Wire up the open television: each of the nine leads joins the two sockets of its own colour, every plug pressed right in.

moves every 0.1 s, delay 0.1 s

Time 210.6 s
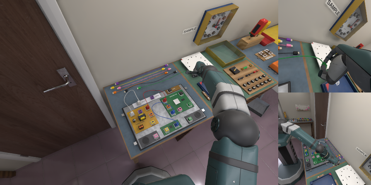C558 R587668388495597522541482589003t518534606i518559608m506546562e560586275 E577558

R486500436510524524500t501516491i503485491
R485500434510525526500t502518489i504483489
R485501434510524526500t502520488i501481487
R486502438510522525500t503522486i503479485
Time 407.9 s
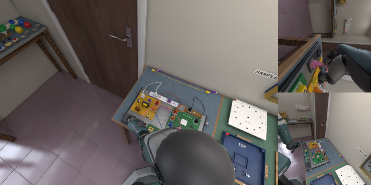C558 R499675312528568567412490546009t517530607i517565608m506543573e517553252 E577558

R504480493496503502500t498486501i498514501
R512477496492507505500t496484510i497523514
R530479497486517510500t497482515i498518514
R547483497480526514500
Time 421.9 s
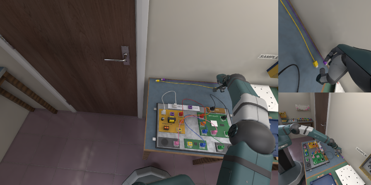C558 R630679372534594497505501600016t517525606i517567608m506543574e576596271 E577558

hold
Rt501506498i502492497m500500498
Rt501502500i500499500m500500501
R500500500t501504498i501495498m500500499
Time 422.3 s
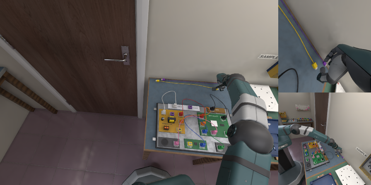C558 R630679373533594498507500600011t517528606i518564607m506543574e576597272 E577558

R500502500500503502500t500498501i499504502m500500501
R499505500501506505500
R499508500502510508500i499503501
R499512500502512510500
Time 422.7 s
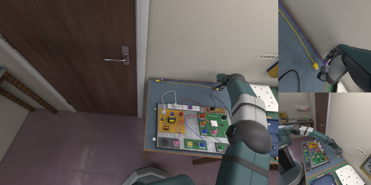C558 R629681373528596497512499599010t517529606i518565608m506543574e576599272 E577558

R499516500501510508500
R499519500500506505500
R500518500
R500514500
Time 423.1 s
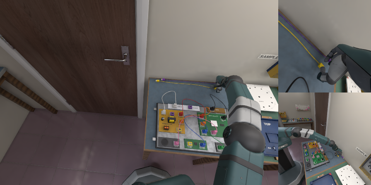C558 R628687373518598496524500597010t517529607i518565608m506543574e577605272 E577558

R500509500
R500506500
hold
R500503500500500500500i500501501
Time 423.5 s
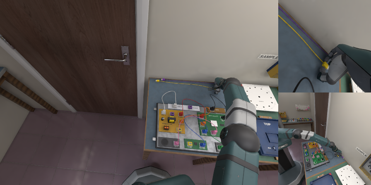C558 R629691374518598496524500597010t517529606i518564607m506543574e577609273 E577558

hold
hold
Rt500505500i500496501
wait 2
Rt500503500i500495501
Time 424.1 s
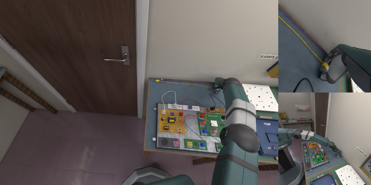C558 R629691374518598496525499597005t517532606i518562607m506543574e577609273 E577558

hold
Rt500498500i500498500
Rt501506496i501492496m500500499
Rt502516490i503484490m500500497
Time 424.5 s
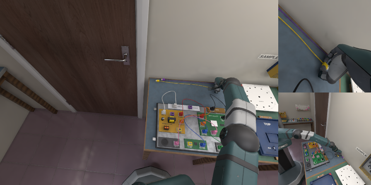C558 R629691374518598496525499597004t517533607i518560608m506543574e577609273 E577558

Rt504523485i505479486
R499503498t503522486m500500497
Rt503523485i503478485m500500497
Ri505478485m500500497
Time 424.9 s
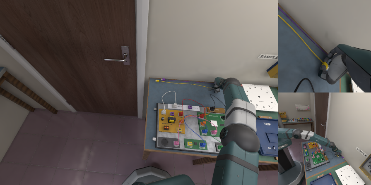C558 R629691374518598496525499597002t518534606i518559607m506543571e577609273 E577558

Rm500500497
Rt503523484m500500497
hold
R500501499i505477484m500500497
R500496499
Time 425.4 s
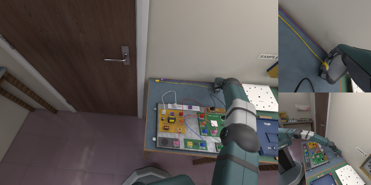C558 R628691374518598496524499597002t518535606i518560607m506543567e577609273 E577558

R500489498
R503479495501503501500t502520486i504480486m500501498
R508472488502506503500t501517489i503483489m500500497
R514469480504510504500t500513492i502487492m500500497
